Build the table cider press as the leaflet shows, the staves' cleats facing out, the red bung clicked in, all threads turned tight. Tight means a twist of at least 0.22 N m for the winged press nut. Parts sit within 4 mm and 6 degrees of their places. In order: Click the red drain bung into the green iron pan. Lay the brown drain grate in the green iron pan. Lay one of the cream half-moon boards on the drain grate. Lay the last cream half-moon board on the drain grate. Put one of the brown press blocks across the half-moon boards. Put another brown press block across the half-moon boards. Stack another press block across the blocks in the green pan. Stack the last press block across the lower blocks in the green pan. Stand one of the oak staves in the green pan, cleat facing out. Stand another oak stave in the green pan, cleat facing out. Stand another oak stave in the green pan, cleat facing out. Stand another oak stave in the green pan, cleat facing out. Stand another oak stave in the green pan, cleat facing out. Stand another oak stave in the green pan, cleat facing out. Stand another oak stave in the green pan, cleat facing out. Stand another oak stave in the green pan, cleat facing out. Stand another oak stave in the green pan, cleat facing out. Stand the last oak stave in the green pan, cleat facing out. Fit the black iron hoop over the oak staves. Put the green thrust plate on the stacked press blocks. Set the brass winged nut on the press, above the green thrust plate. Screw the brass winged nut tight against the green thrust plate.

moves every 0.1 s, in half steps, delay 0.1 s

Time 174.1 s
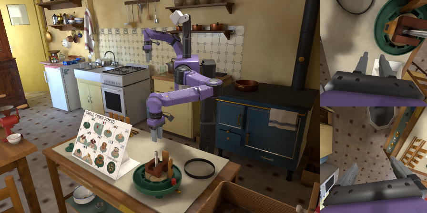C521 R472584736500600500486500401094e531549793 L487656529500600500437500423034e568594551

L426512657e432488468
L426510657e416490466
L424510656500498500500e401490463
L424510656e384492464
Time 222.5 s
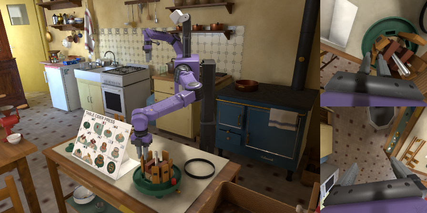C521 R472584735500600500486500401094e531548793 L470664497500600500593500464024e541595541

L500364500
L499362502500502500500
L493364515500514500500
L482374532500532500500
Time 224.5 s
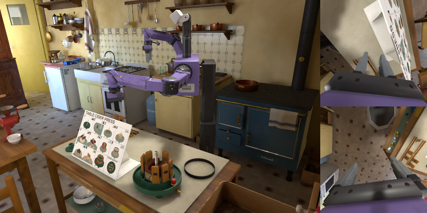C521 R472584735500600500486500401094e531548793 L428634573501600500401501485034e506586545

L420564643502640501500e387508565
L420562643502640501500e389518574
L420562643502640501500
L421562641502640501500
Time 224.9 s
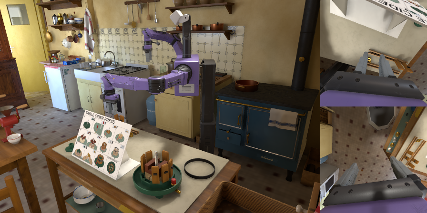C521 R472584735500600500486500401094e531549793 L414645598501600499424501565034e483588558

L421564641504640501500
L421564641504642501500e413546617
L421562641503642503500e420554630
L423562639501638503500e431554642
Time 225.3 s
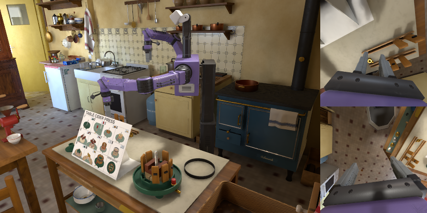C521 R472584735500600500486500401094e531549793 L403653617501600500481501598034e472592571

L432556625501622503500e446548638
L443548604501602503500
L463532566501568503500
L481518534
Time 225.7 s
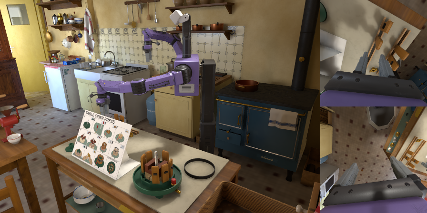C521 R472584736500600500486500401094e531549793 L391663639501600500554500584034e461600597

L493506510
hold
L499500497500500500500
hold
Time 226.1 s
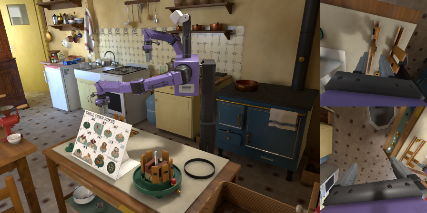C521 R472584735500600500486500401094e531549793 L389664642500600500562500578034e460601598

hold
hold
L500518500
L500536500
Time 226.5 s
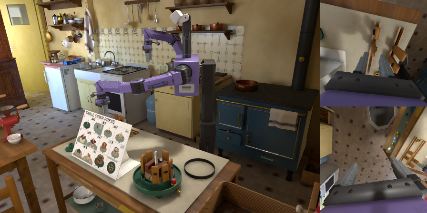C521 R472584736500600500486500401094e531549793 L389664642500600500562500578034e460601599

L500554500
L500558500
L500558500
L500552500
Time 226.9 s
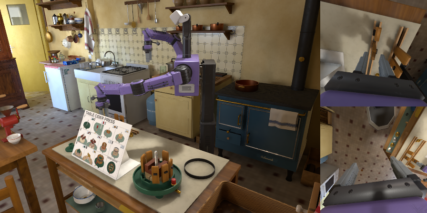C521 R472584736500600500486500401094e531549793 L389672642500600500562500578034e461604601

L501538498
hold
L500508500
hold
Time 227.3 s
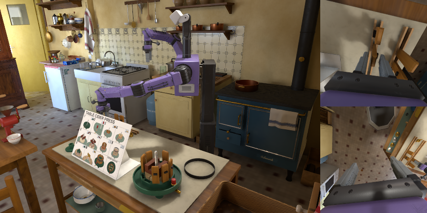C521 R472584735500600500486500401094e531549793 L389678642500600500562500578034e461606602

hold
L500500500500500500466
hold
hold
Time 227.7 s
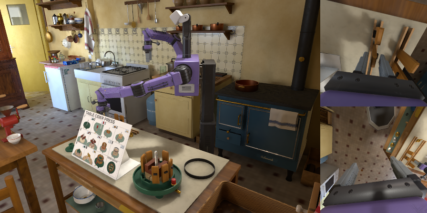C521 R472584736500600500486500401094e531549793 L389678642500600500562500578019e461606602

hold
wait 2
L502466501e500492487
L503430497500498500500e500476475
L512398483500482500500e504458447
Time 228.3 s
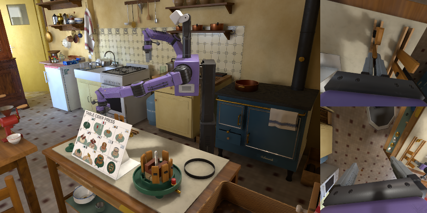C521 R472584736500600500486500401094e531549793 L389678642500600500562500578011e461606602

L528388463500460500500e510446421
L553408431500426500500e527450387
L576434404500394500500e547456364
L593458382501372498500e567462353
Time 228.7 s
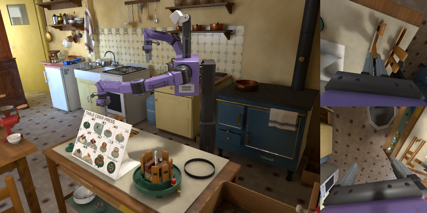C521 R472584736500600500486500401094e531549793 L394660636499600500542501591011e464597585

L602468375501362498500e583462356
L603472371501358498500e594464366
L604474373501358498500e603470379
L604476373501358496500e610476390
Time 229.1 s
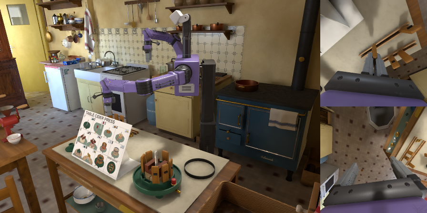C521 R472584735500600500486500401094e531549793 L409655616498600500471499596011e478592563

L604476373501358496500e619484401
L603476373501358498500
L603476373499356497500
L603474373499356497500
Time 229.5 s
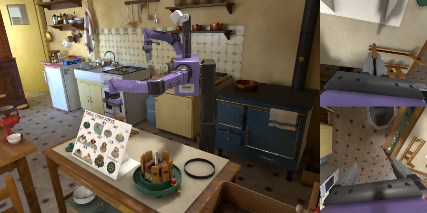C521 R472584735500600500486500401094e531549793 L424651597499600500413499549011e497589548

L604474373501356498500
L603474373501358498500
L603476373501358498500
L603476373501358498500
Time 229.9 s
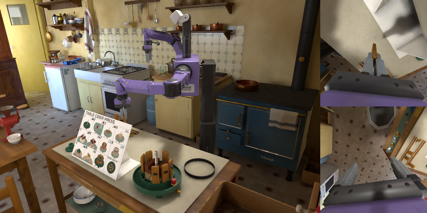C521 R472584735500600500486500401094e531549793 L440646577499600500403499474011e520591541

L603476373501356498500e633510495
L603474373501356498500e628498504
L603474373499356497500e622494513
L603474371499358497500e616488519
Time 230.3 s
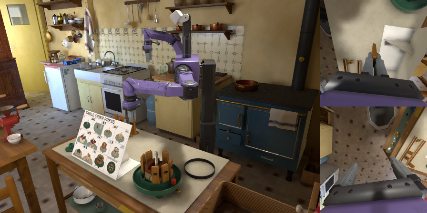C521 R472584735500600500486500401094e531549793 L454643560499600501441500419011e536592540

L603474371499358497500
L604474369501358498500
L603472371501358498500
L603472373498358499500
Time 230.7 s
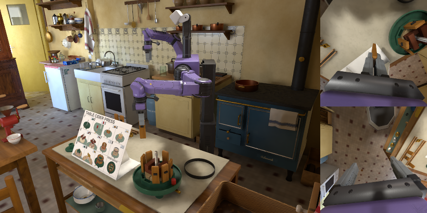C521 R472584735500600500486500401094e531549793 L470639540500600500514500401011e554590544

L600472374498358499500e562464530
L600472374498358499500e550460528
L600470374498360499500e538460525
L601472372498360499500e527456521
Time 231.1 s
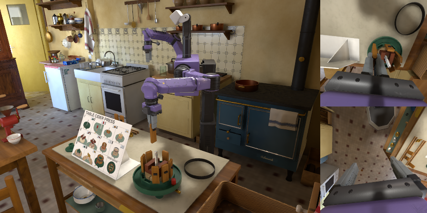C521 R472584735500600500486500401094e531549793 L486635519500600500579501439011e564584548

L597482377498366499500e516460515
L578522403498392499500e506482506
L554568433498424499500e504508501
L530608463498458499500e501530496
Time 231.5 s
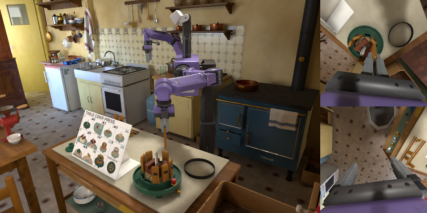C521 R472584735500600500486500401094e531549793 L501632500500600500600500508011e567578551

L511626485e498542493
L504624495e496544492
L499610502
L499576502
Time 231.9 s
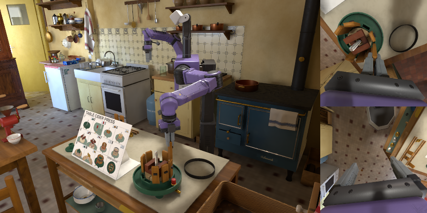C521 R472584735500600500486500401094e531549793 L504652495500600500597500526011e567585550

hold
L499514502
hold
hold
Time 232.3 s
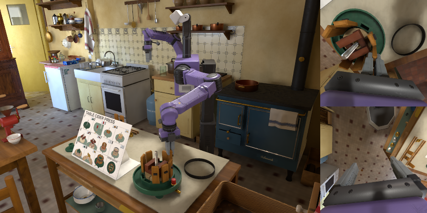C521 R472584735500600500486500401094e531549793 L504659495500600500597500526011e566586549

hold
L499512502
L499526502
L499538502
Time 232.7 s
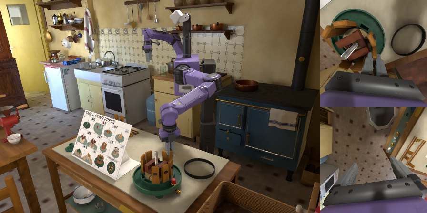C521 R472584735500600500486500401094e531549793 L504660496500600500597500526011e566586550

L500542500
L502538501
L500530500
L499518502
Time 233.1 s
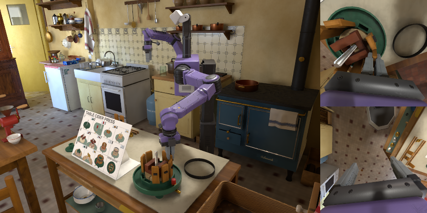C521 R472584735500600500486500401094e531549793 L504667496500600500597500526011e565588549

hold
hold
hold
L500500500500500500511
